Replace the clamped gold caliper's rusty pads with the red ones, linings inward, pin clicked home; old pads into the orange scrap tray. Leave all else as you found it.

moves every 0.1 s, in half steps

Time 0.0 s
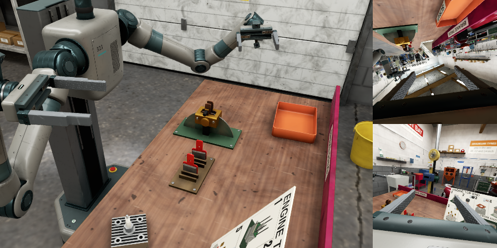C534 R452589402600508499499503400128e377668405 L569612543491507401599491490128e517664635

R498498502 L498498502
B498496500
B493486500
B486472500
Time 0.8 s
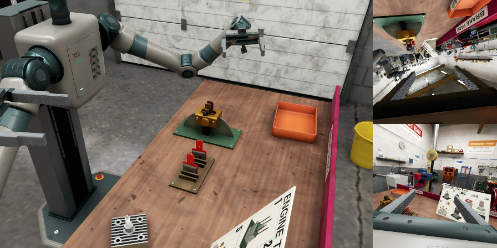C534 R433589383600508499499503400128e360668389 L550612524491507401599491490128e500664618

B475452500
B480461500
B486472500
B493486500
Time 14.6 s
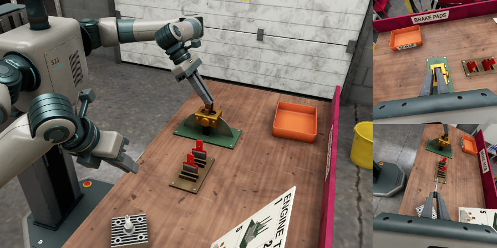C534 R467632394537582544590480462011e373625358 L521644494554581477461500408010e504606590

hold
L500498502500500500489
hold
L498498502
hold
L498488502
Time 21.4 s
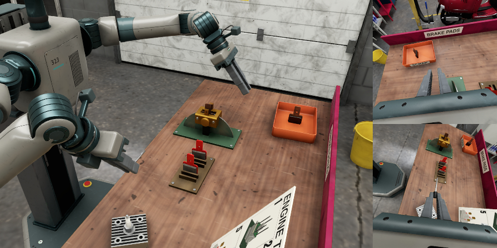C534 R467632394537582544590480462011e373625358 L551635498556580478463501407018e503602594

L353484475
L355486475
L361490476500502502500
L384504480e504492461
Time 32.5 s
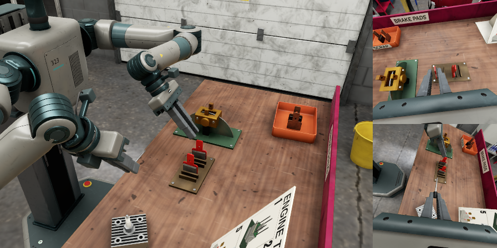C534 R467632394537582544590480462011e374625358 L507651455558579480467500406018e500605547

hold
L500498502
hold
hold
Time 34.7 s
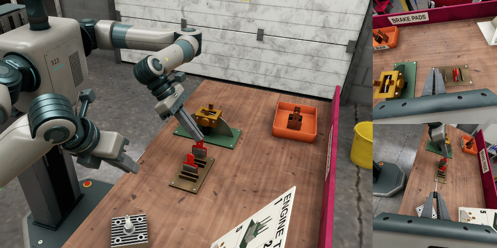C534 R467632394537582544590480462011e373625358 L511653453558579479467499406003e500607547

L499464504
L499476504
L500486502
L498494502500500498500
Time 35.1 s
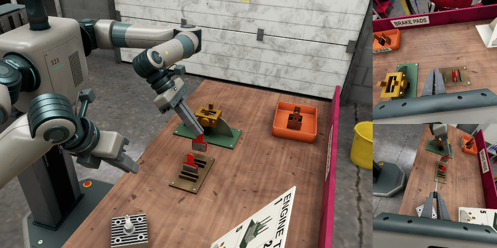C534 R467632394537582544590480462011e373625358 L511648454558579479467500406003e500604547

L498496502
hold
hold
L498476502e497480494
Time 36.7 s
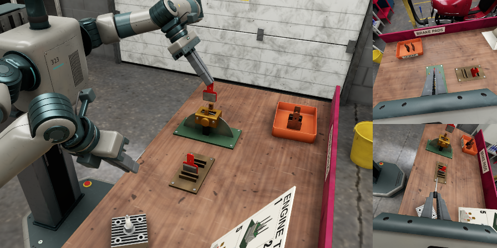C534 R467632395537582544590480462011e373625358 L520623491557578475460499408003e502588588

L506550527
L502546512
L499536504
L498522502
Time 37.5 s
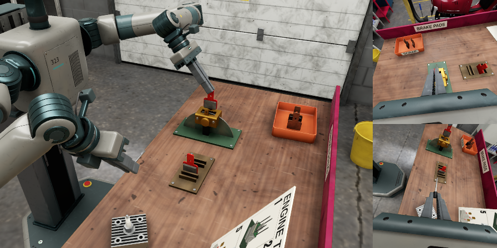C534 R467632394537582544590480462011e373625358 L521632494557578475460499408003e503595592

hold
L497508505
L497518505
L497528507
L499532506
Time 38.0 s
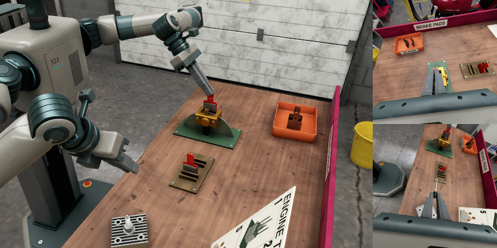C534 R467632394537582544590480462011e373625358 L521636494557578475460500408003e503597592

L499534506
L499536504e500516502
L498532502e502518498
L498526502e502514498
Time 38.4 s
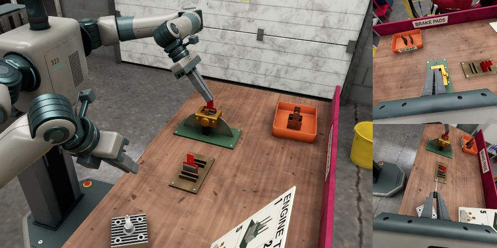C534 R467632394537582544590480462011e373625358 L521642494557578475460499408003e503600593

L498518502
L498514502
hold
hold
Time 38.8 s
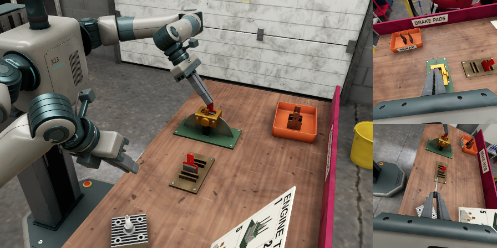C534 R467632394537582544590480462011e373625358 L521644494557578475460499408003e503602593

hold
L498502502500500502515
hold
hold
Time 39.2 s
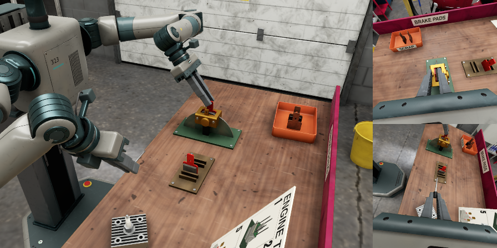C534 R467632394537582544590480462011e373625358 L521644494556579475460499408018e503602593

hold
L498486502
L498468502
L497446496
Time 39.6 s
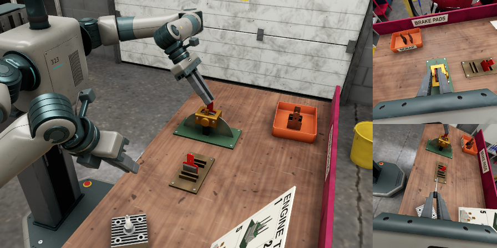C534 R467632394537582544590480462011e373625358 L521642494556579475460499408018e503601593

L493432483503500504500
L484438458506500513500
L475460425511502523500
L465486396515502532500e499468369
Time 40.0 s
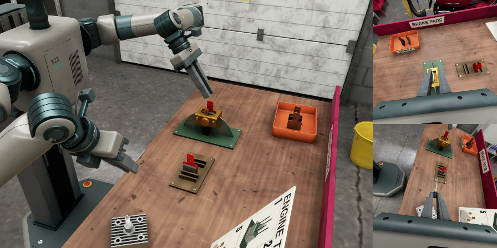C534 R467632395537582543590480462011e373625358 L519633488552583477460500408018e504594585

L460502378517504536500e494480349
L457508373518504538500e485484341
L455510371518504540500e475490340
L455510371518502540500
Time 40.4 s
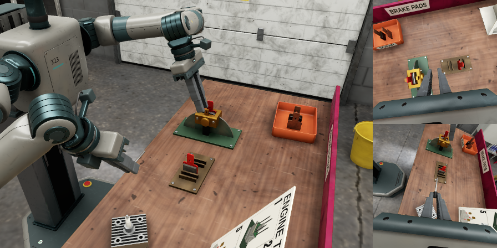C534 R467632394537582543590480462011e373625358 L512635465529595487458500409018e502590559

L455510371518502538500
L456520375515504536500
L459540385515504534500
L466560406512502529500
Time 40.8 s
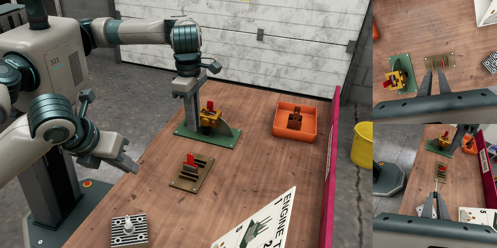C534 R467632394537582544590480462011e373625358 L506638446510599496456500410018e493591532

L477574437507502519500
L487570464503500510500
L496558486
L499538496
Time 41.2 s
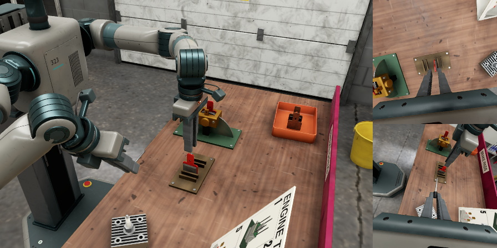C534 R467632394537582544590480462011e373625358 L503650437500600500456500410018e487598520

L498524500
L498514500
L498506502
hold
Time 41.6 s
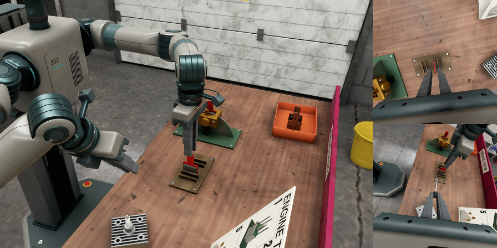C534 R467632394537582544590480462011e373625358 L503653436500600500456500410018e487600520

hold
hold
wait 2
L499510504
L499522504500502502500
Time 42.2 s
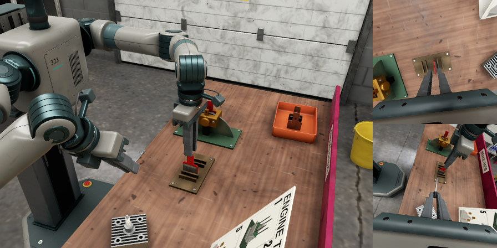C534 R467632394537582544590480462011e373625358 L503653436500600500456500410018e488600520

L499530504
L498526502
L498518502
L496510503e497502496
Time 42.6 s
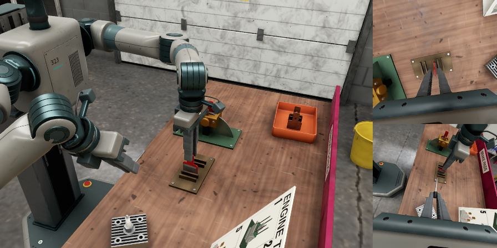C534 R467632394537582544590480462011e373625358 L503658437500600500455500411018e488603520

L496506503
hold
hold
L499498504500500500482
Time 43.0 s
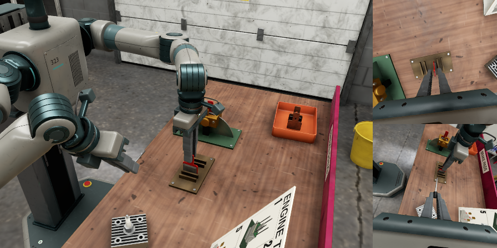C534 R467632394537582544590480462011e373625358 L503659436500600500455500411018e488603520

hold
hold
hold
L498494502
L498478502
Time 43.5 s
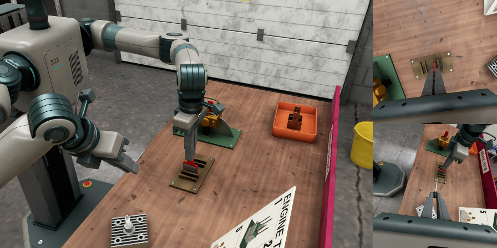C534 R467632394537582544590480462011e373625358 L503659437499600500455500411003e488603520

L498462502
L498450502
L498452502
L498464502
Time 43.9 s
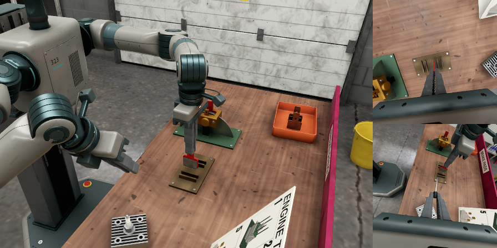C534 R467632394537582544590480462011e373625358 L503652437499600500455500411003e487599519

L499476504
hold
hold
hold
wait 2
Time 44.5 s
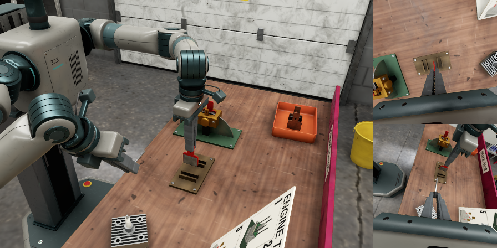C534 R467632394537582544590480462011e373625358 L503650437499600500455500411003e487598519

L496480503500516498500
L498460502500538498500
L499432506500570500500
L500414514500594500500e487448494
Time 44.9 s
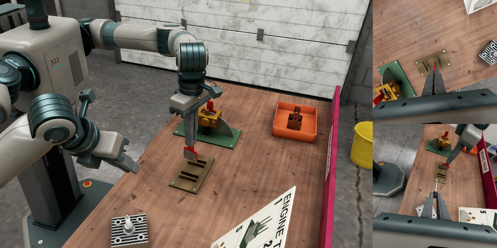C534 R467632394537582544590480462011e373625358 L503643437500600500435500424003e486595519

L504410526500612500500e491432509
L508416539500620500500e499436524
L514432555500622500500e510444539
L517444564500624500500e518454554
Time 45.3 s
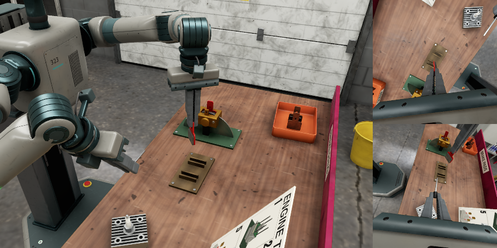C534 R467632394537582544590480462011e373625358 L505630443500600500402500482003e487585523

L521460578500624500500e528468567
L525472587500624500500e532472578
L526482595500624500500e535480588
L527486599500624500500e533486590
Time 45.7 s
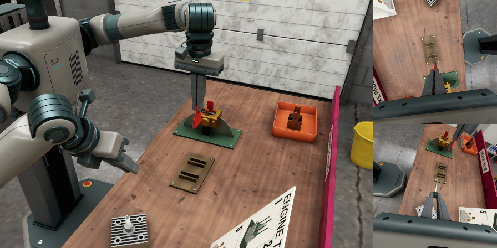C534 R467632394537582544590480462011e373625358 L509626455500600500410500543003e492579536

L527486601500624500500e528480595
L527488601502624500500e524488594
L529488601502624500500e523498588
L527490599502624500500e517492588
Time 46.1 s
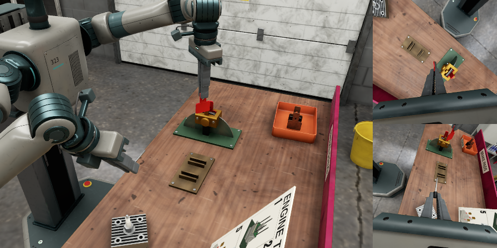C534 R467632394537582544590480462011e373625358 L514624473501600500468500595003e497576553

L526492595500618500500e515494587
L525496589500610500500e511498579
L519510574500588500500
L514526555500566500500
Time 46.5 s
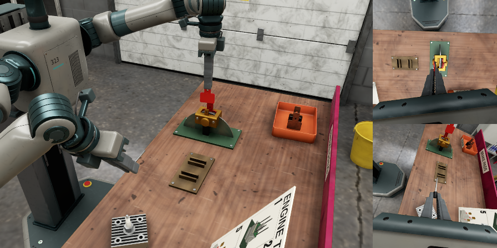C534 R467632395537582544590480462011e373625358 L518625487501600500527500596003e499576567

L507542533500540500500
L502548516
L499542508
L499530504500502500500
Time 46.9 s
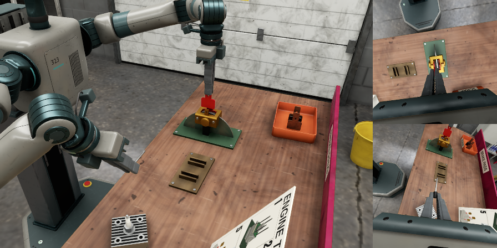C534 R467632394537582544590480462011e373625358 L519632489501600500539500592003e501582572

L498518502
L498512502
hold
hold
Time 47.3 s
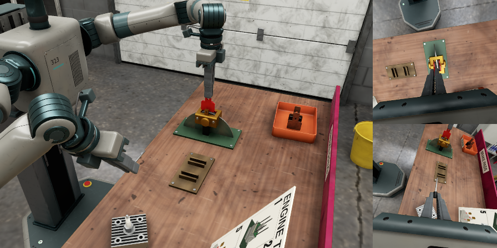C534 R467632394537582544590480462011e373625358 L519635489500600500539500592003e502584572

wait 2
L499506504
L499516504
L498526502
L498530500
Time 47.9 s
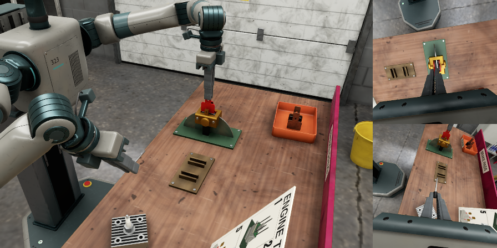C534 R467632394537582544590480462011e373625358 L519637490501600500539500592003e502585572

L498534500e504516497
L498534500
L498532502
L498526502
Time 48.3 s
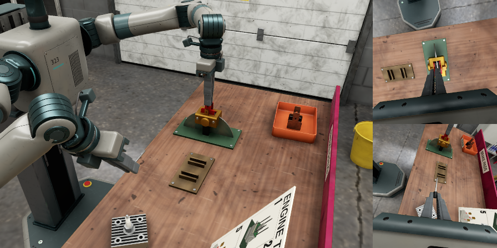C534 R467632394537582544590480462011e373625358 L519643489501600500539500592003e503587572

L498520502
L498512502
L498506502
hold
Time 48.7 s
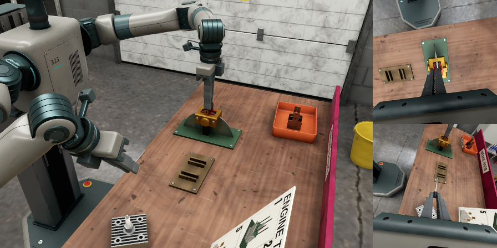C534 R467632394537582544590480462011e373625358 L519646489501600500539500592003e503589573

hold
L498500502500500500510
L498500502500500500507
hold
